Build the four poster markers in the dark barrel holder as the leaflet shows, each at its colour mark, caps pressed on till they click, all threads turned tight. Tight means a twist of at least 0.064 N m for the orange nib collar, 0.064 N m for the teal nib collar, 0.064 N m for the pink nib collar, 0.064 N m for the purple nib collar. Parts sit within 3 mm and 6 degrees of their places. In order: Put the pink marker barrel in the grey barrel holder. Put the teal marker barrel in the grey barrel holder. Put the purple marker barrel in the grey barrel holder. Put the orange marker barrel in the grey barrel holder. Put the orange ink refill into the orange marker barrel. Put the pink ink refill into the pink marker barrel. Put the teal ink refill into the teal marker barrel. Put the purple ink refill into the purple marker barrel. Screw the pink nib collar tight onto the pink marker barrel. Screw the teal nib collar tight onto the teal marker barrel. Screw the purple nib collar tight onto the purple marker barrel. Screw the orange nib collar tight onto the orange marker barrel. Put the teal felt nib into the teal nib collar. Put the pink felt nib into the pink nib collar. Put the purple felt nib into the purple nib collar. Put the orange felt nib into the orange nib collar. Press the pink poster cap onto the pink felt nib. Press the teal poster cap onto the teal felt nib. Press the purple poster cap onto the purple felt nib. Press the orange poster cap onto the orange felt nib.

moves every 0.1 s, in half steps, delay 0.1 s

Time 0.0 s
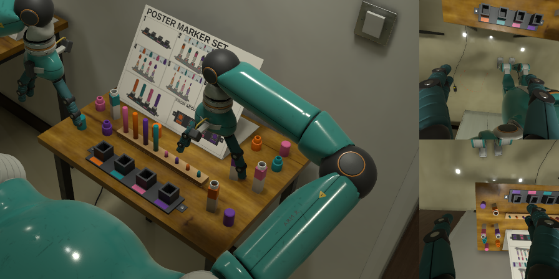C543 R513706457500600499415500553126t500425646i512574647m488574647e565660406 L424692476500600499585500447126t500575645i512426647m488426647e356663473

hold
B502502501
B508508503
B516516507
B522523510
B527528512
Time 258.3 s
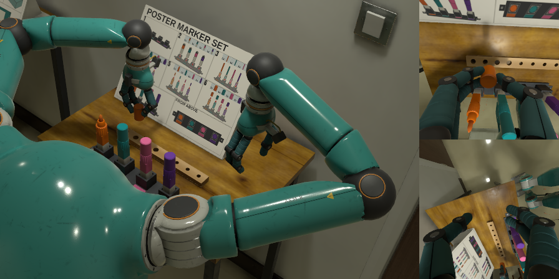C543 R535712464500600500421500439060t500461645i512538647m488537646e578673408 L463735532499600501579501439018t500519644i512484646m488483646e389685532

L429436450m500519492e439458482
L430456454
R500500500 L443482461497500503500
L460502472
L479508485t500479491i500516494m500518493
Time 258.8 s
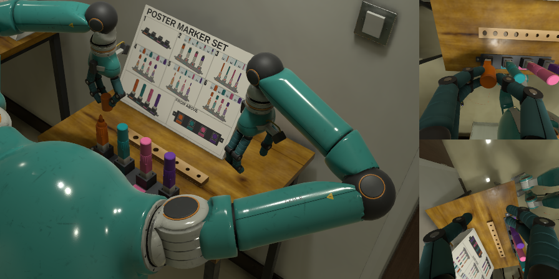C543 R535711464500600500421500439060t500461645i512538647m488537646e578674408 L445719519498600501579502439018t500519644i512485646m488483646e374676528

Lt500484494i500512496m500514495
hold
hold
L499502501
L499508501500500503500
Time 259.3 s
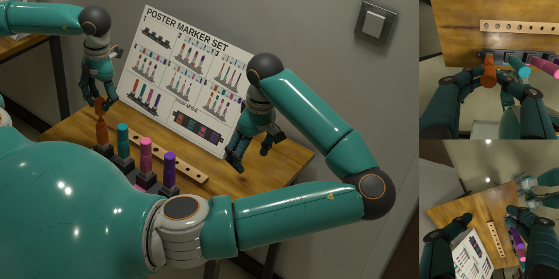C543 R535712464500600500421500439060t500461645i512538647m488537646e578674408 L442720517497600500579502439018t500519644i512484646m488483646e371676527

L500512500
L500512500
L500510500
L500510500
L500512500
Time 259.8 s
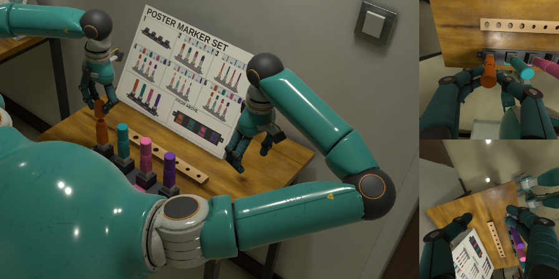C543 R535712464500600500421500439060t500461645i512538647m488537646e578674408 L442723517496600500579503439018t500519644i512484646m488483646e371677528

L500512500
L500510500
L500510500
L500512500
L500512500
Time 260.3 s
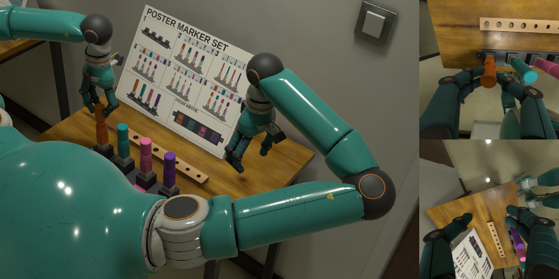C543 R535712464500600500421500439060t500461645i512538647m488537646e578674408 L442726517496600500579503439018t500519644i512484646m488483646e371678528

L500510500
L500510500
L500512500
L500512500
L500512500
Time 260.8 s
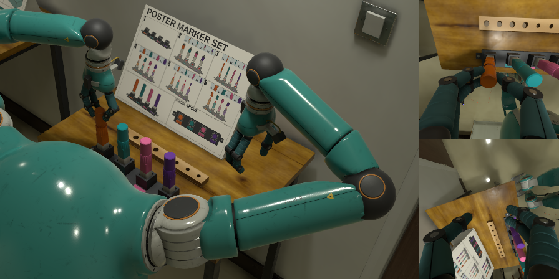C543 R535712464500600500421500439060t500461645i512538647m488537646e578674408 L442729517496600500579503439018t500519644i512484646m488483646e371680528

L500510500
L500510500
L500512500
L500516500t500481492i500514494m500516493
L500520500t500479491i500516494m500518493
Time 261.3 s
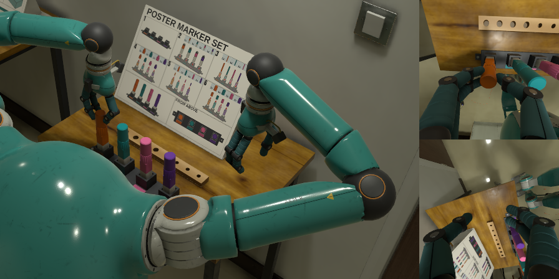C543 R535712464500600500421500439060t500461645i512538647m488537646e578674408 L442731517496600501579503439018t500519644i512484646m488483646e371681528

L500500500500500500500t500477489i500518493m500519492
hold
Lt500477489i500518492
hold
hold
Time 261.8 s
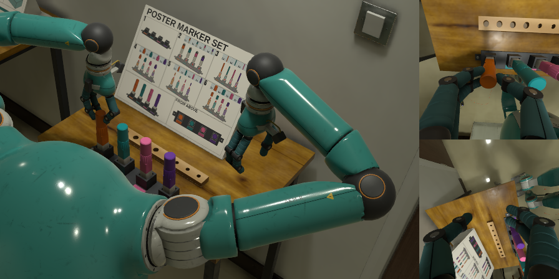C543 R535712464500600500421500439060t500461645i512538647m488537646e578674408 L442732518497600501579503439017t500519644i512485646m488483646e371681528

hold
L499502501499500501500t500478490i500517493m500518493
Lt500489496i500508497m500509497
L499500499t500501500i500500501m500500501
Lt500502500i500499500m500499500
Lt500502500i500498500m500497500
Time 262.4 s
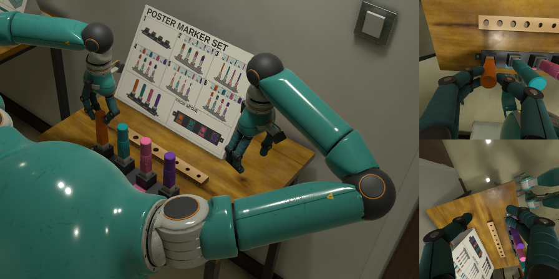C543 R535712464500600500421500439060t500461645i512538647m488537646e578674408 L442731517496600500579503439020t500521644i512484646m488482647e371681528

L500500500t500503499i500496499m500496499
L500494500t500509500i500488500m500489500
L500480500t500518501i500479500m500481500
L500466503t500514501i500483500m500484500
L493452513i500489500m500490500
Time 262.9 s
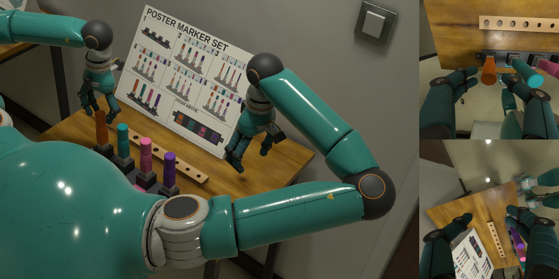C543 R535712464500600500421500439060t500461645i512538647m488537646e578674408 L442729517496600500579503439048t500534645i512469646m488468646e371680528

L482442527
L460446558500500497500
L442456588
L435464598499500499500
L435468598500500497500e459488476
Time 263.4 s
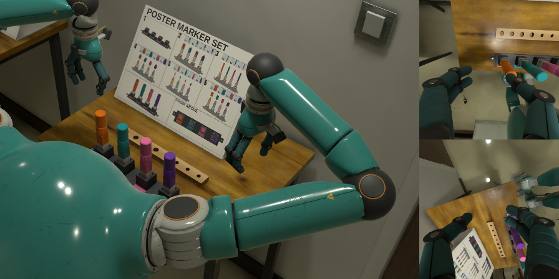C543 R535712464500600500421500439060t500461645i512538647m488537646e578674408 L432715533498600500579502439059t500538645i512462646m488462646e363676524

L436476591
L443486581501500499500
L455500563
L469510543
L485510521
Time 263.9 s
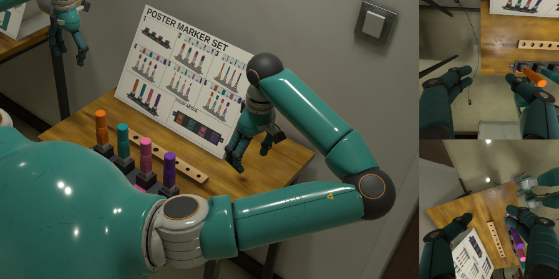C543 R535712465500600500421500439060t500461645i512538647m488537646e578673408 L416711554500600499579500439059t500538645i512462646m488462646e355675520

hold
hold
hold
hold
hold
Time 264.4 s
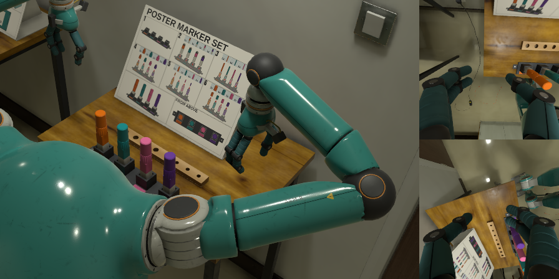C543 R535712464500600500421500439060t500461645i512538647m488537646e578673408 L415712556499600500579500439059t500538645i512462646m488462646e355675520

hold
hold
hold
hold
hold
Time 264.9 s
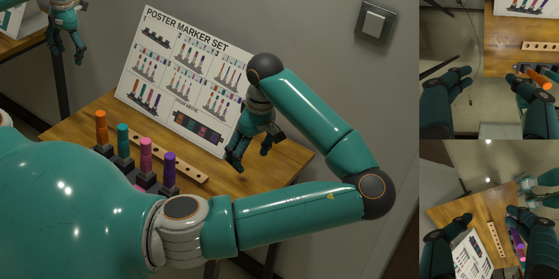C543 R535712464500600500421500439060t500461645i512538647m488537646e578673408 L415712556499600500579500439059t500538645i512462646m488462646e355675520

done
